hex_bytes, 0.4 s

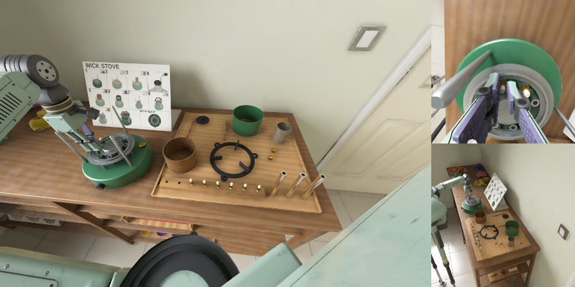R -425 381 361, 0 100 0, -7 0 100, 11. Base. Head -28 46. Camera 507, 0 72 69, 100 0 0

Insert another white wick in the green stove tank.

8007FF7D3800800800CB2800800800800800
